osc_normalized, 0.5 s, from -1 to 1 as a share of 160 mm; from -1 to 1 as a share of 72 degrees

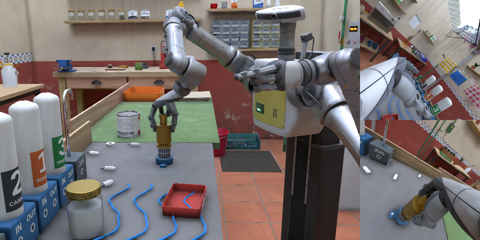R 554 -11 134, 0 0 -100, 74 -67 0, 46, tips 13 19 134, 26 82 135, 6 82 135, -11 44 66. L 483 421 366, 83 -55 -11, -56 -83 0, 73, tips 9 10 133, 17 -112 134, 7 -47 81, -11 -44 72. Base. Camera 900 1162 457, -32 -92 -23, -94 33 -1

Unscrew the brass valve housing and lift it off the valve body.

[0.000, 0.001, -0.004, 0.001, 0.004, 0.719, 0.39, 0.000, 0.000, 0.000, 0.000, 0.000, 0.000, 0.000, 0.000, 0.000, 0.000, 0.010, -0.024, 0.001, -0.003, 0.001, 0.000, 0.000, 0.000, -0.42, 0.000, 0.000, 0.000, 0.000, 0.000, 0.000, 0.000, 0.000, 0.000, 0.000, 0.000, 0.000, 0.000, 0.000, 0.000]
